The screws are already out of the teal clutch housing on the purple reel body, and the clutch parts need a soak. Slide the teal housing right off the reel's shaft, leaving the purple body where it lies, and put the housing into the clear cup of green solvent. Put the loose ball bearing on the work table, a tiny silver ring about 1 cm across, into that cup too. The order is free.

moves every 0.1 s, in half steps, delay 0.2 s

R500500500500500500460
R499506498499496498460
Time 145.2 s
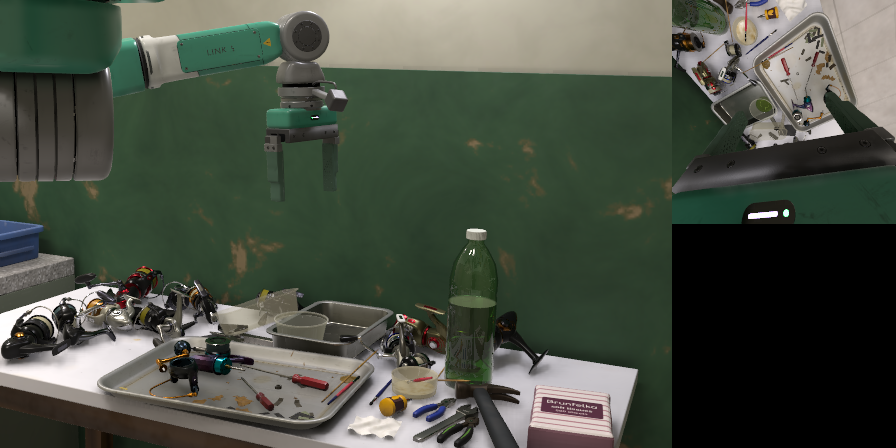C510 R486545571506600501438504422110e406503534

R496516498500488496460
R494530494500478493460
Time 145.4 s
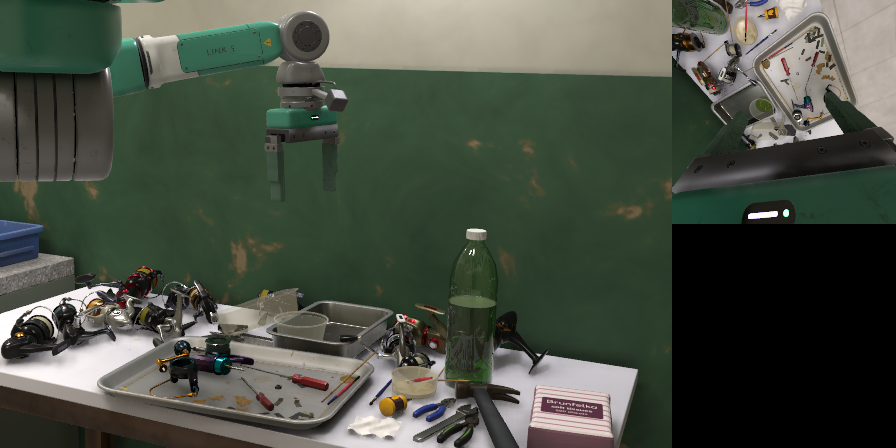C510 R486545571506600500438504422098e406503534

R491544494501468490460
R490552492500462488478
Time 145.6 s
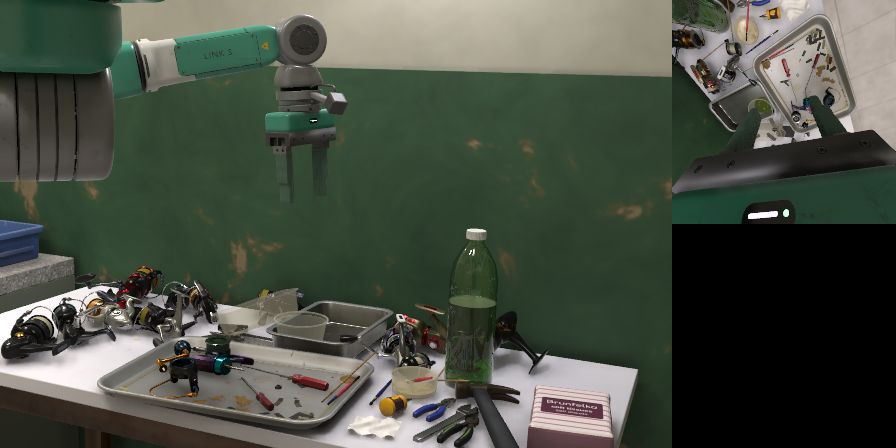C510 R485547571508600501442505419058e405505533

R489556493501460486500
R489554493501460486500e456540482
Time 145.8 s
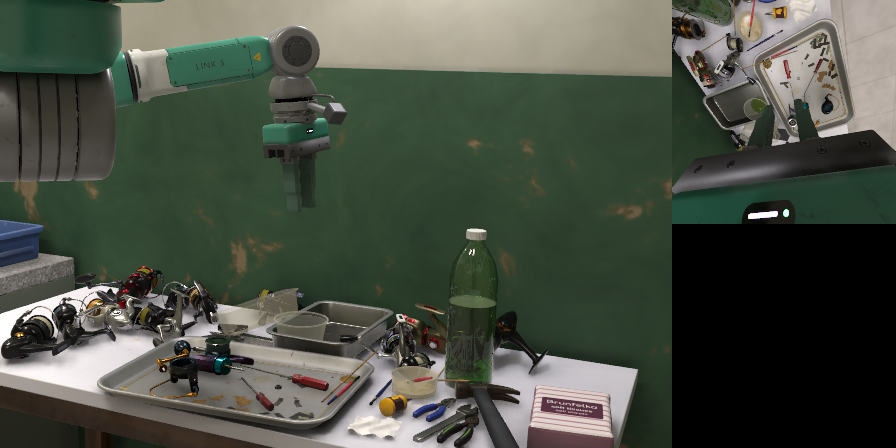C510 R484551570511599502452507413026e402508533

R488554491501460486500e461540482
R489554490501460486500e459542478
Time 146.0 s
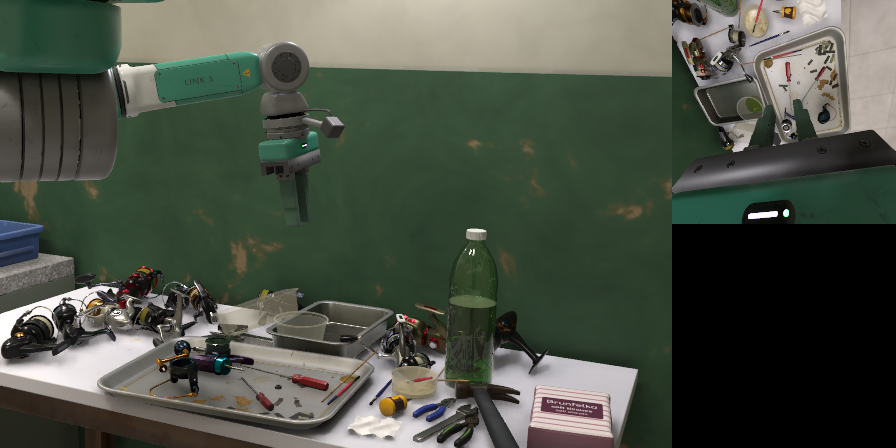C510 R483557569515599504465509407026e398512531

R490556492501462486500e463546478
R489554493501462486500
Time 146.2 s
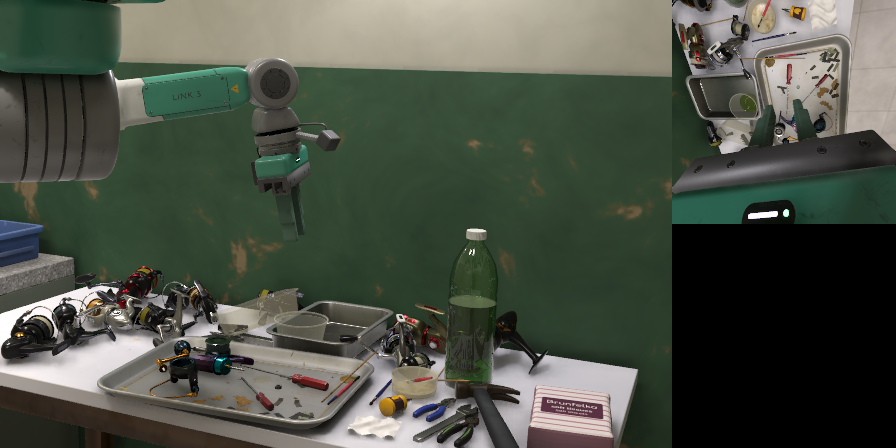C510 R482562569519598506478511403026e394516530

R487552494499460487500
R489550493499462487500
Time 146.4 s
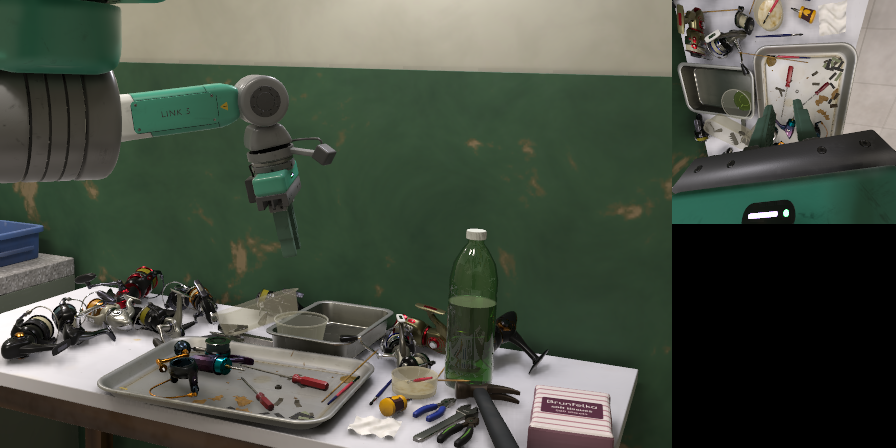C510 R481568568523597509492511401026e390520527

R491546494500466488500
R492542495501472490500e495600465
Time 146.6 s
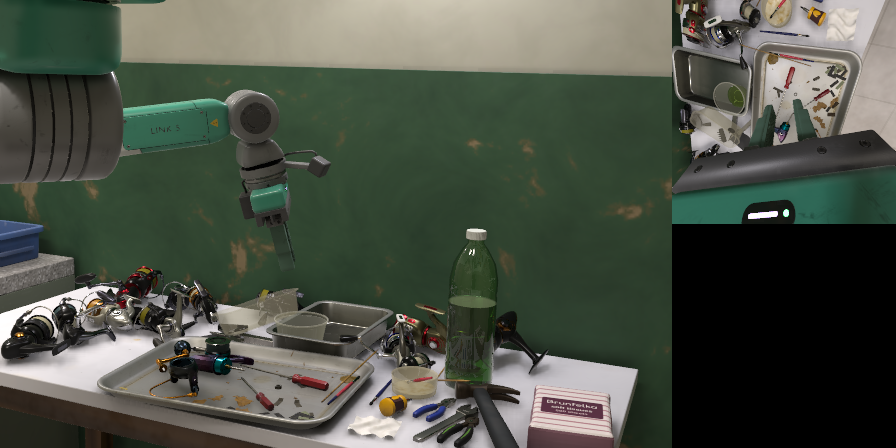C510 R480573567526596512506511401026e387525525

R491542496501470490500e524672443
R490548495500466488500e553706421
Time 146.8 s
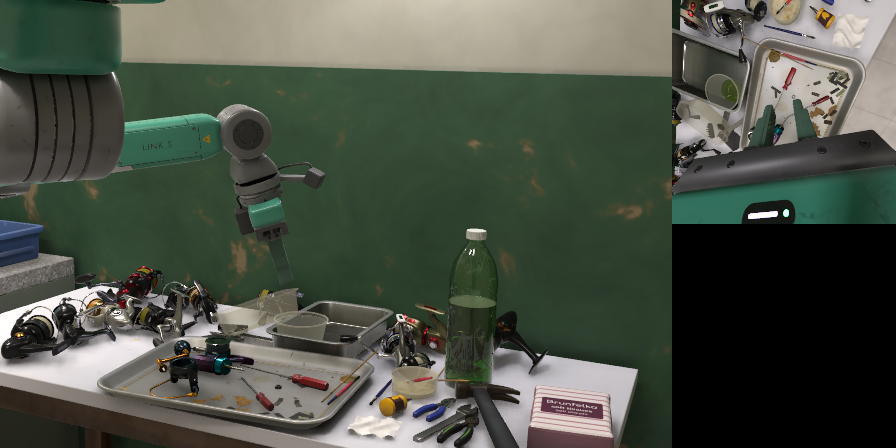C510 R479576567527595514515511402026e385530523

R489554493500462488500e569690409
R487554494502460487500e575656403
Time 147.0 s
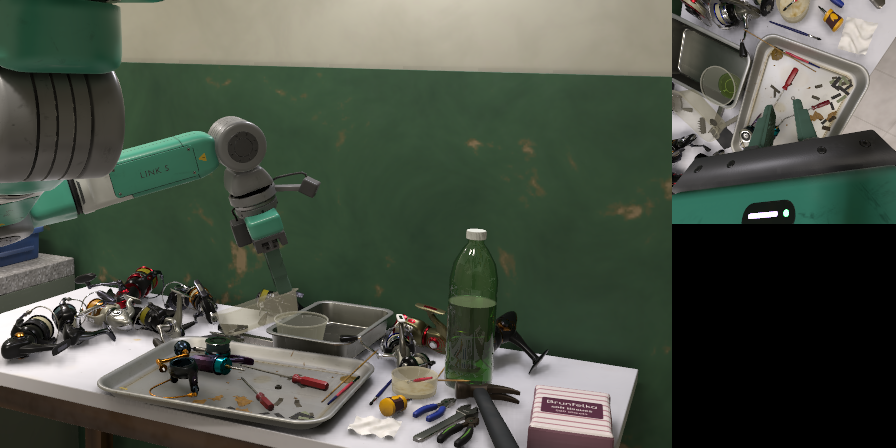C510 R478581566530594518527510404026e386544518

R486556492502460487500e574630402
R486556492500458488500e574608402
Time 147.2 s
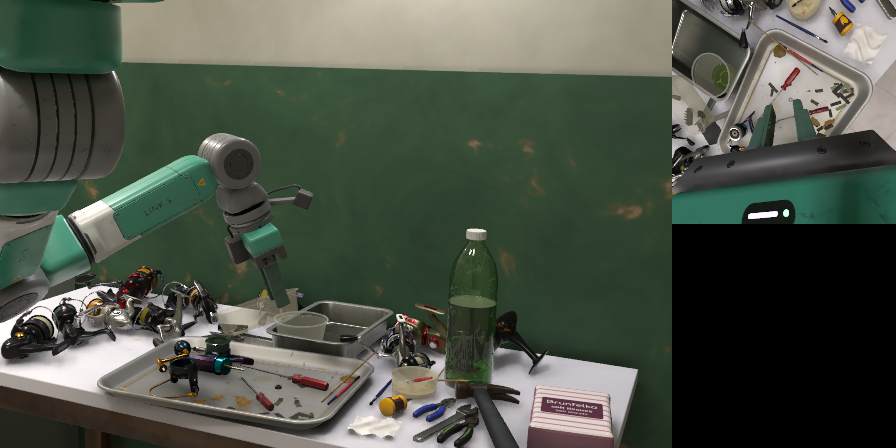C510 R477586566532592522540508409026e392564509

R486558492500460488500e575590403
R485556495500460488500e576574405
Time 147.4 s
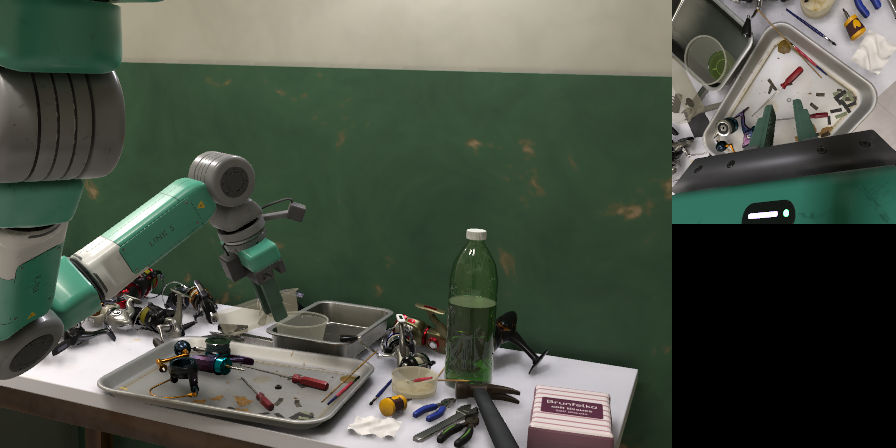C510 R476591565533591527552506415026e399577500

R487548494501466490500e565556419
R490536495500472493500e552538436
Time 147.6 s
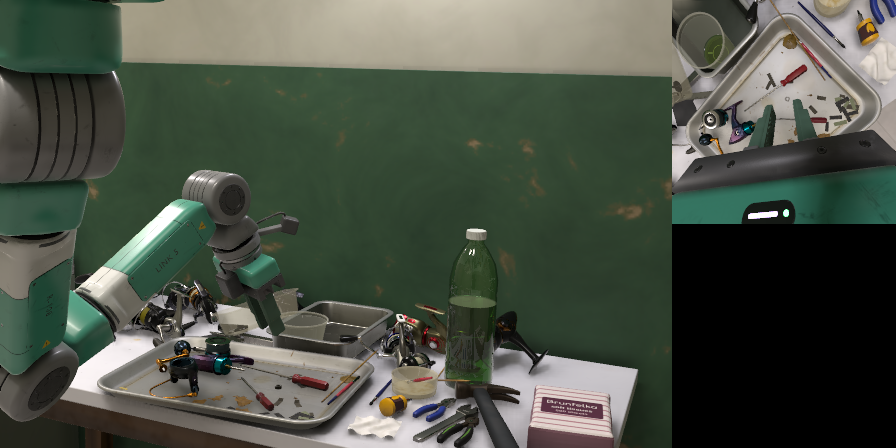C510 R474597564533589531564503423026e406586490

R495522499501484497500e531520463
hold
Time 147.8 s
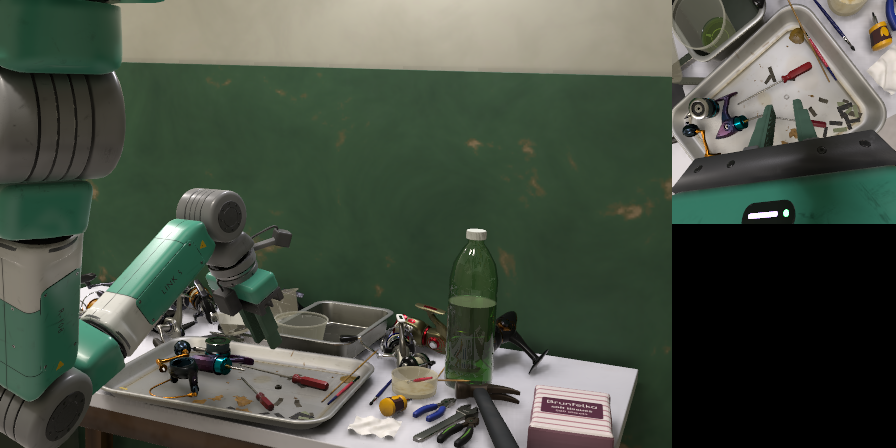C510 R473601564533588534572500431026e413592482

R498502501
R498500501500500500500
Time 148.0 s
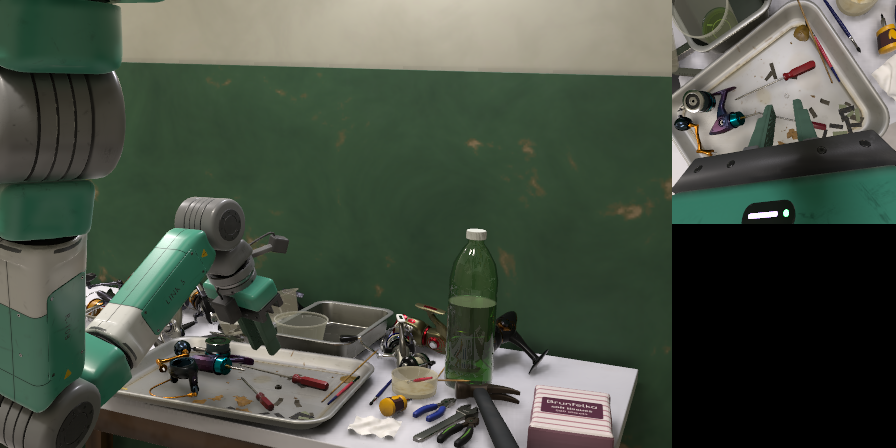C510 R473603563532588536575500434026e416594477

hold
R503504501
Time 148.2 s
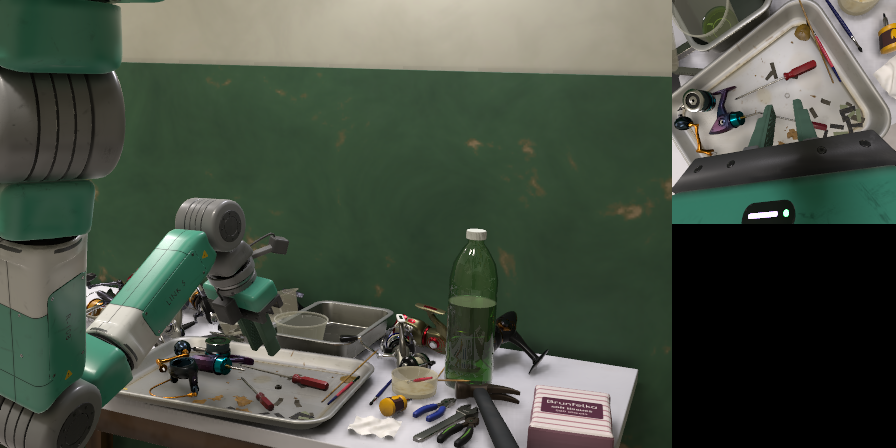C510 R473603564531588536575500434026e417594477

R505512504
R509526506
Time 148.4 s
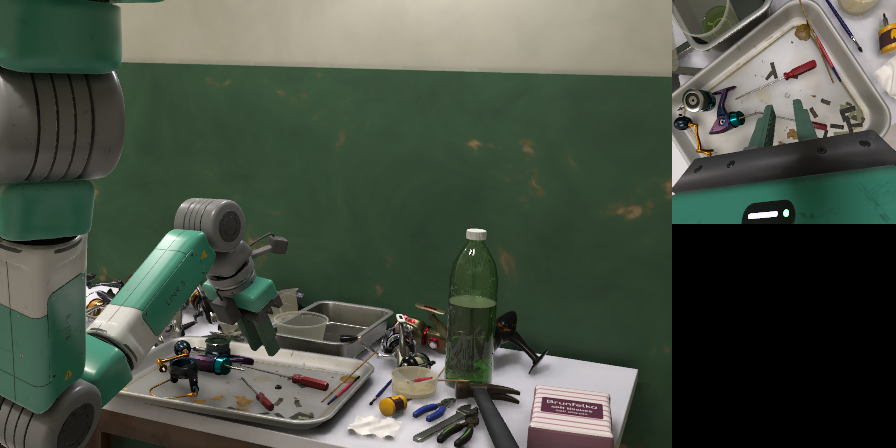C510 R473603564532588536575500434026e417594477

R516546511
R521558515500502500500
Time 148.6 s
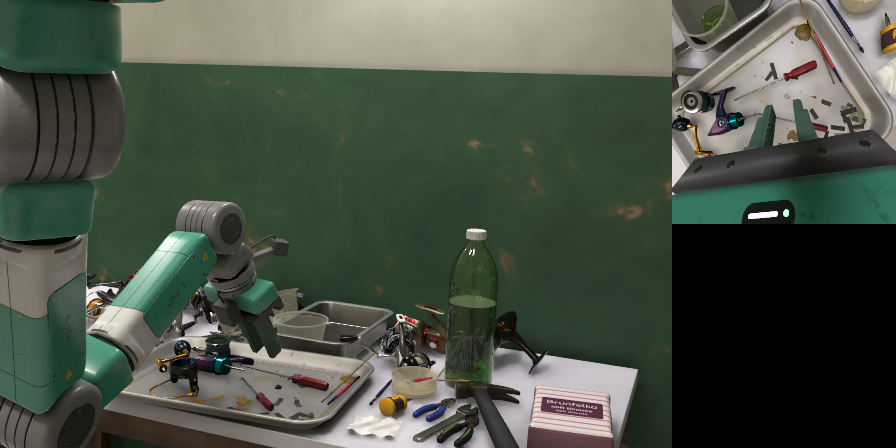C510 R473604564532588536575500434026e417594477

R522556517
R517544516
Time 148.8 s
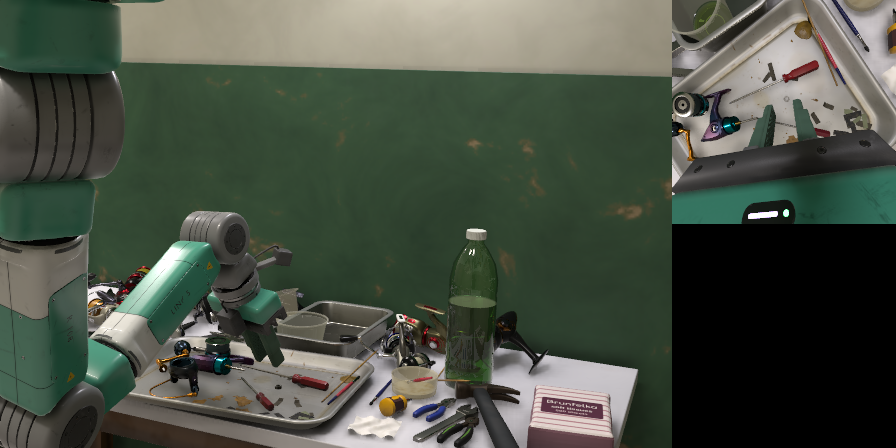C510 R475610565532588536575500434026e418595476

R512530512
R507520508
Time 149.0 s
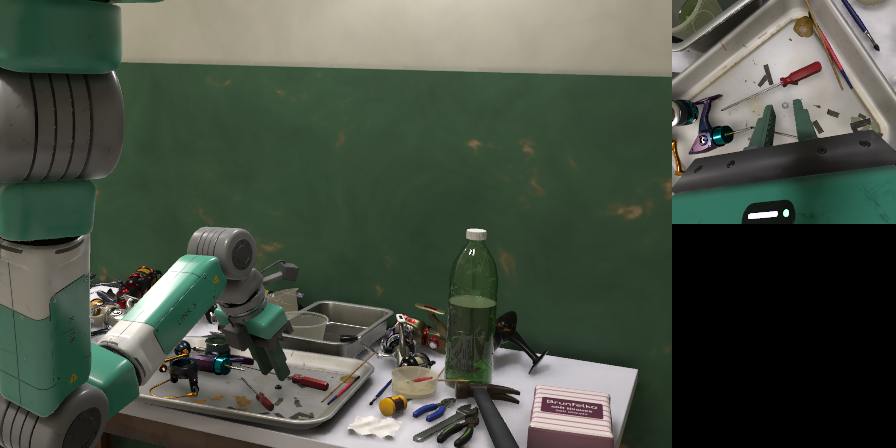C510 R477615567532588535575500434026e419595476

hold
hold
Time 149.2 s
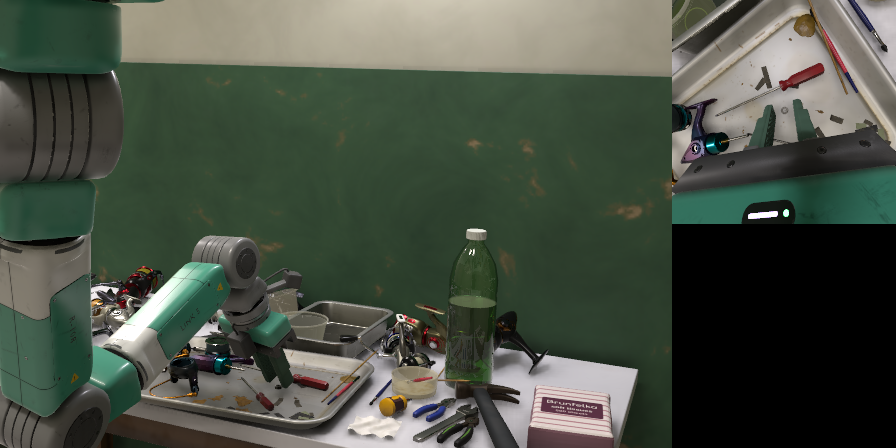C510 R478618568532588535575500434026e420595476

hold
R500500500500500500482
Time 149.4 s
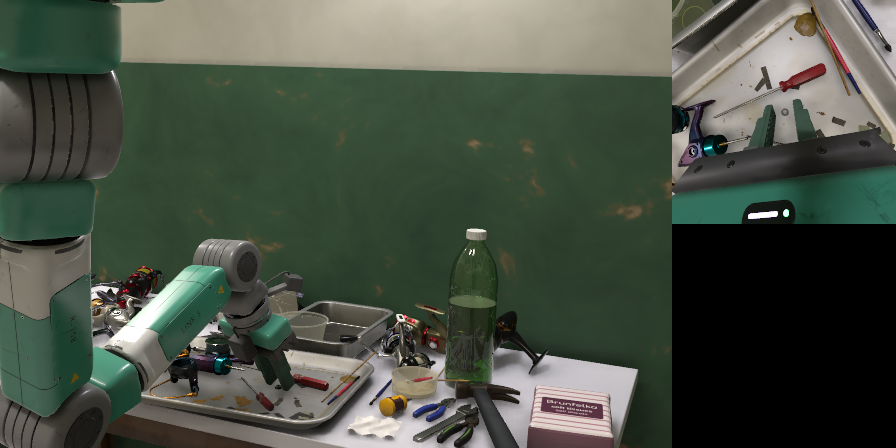C510 R478619568532588536575500434026e420595476

hold
hold
hold
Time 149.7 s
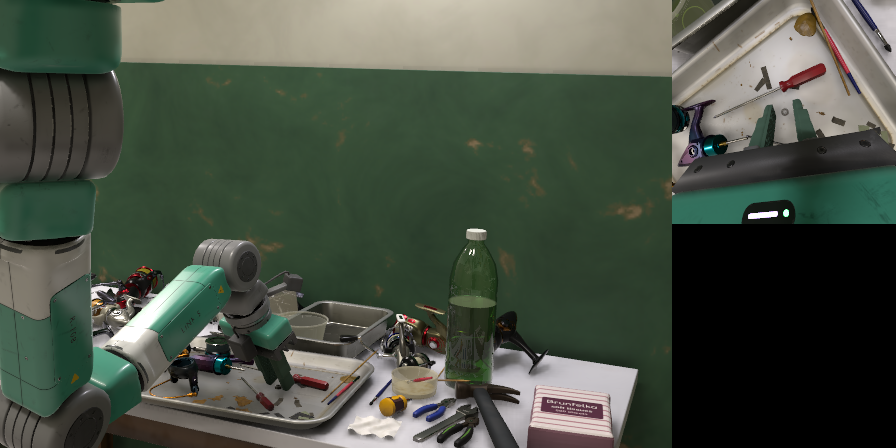C510 R478619568532588536575500434016e420595476

hold
hold
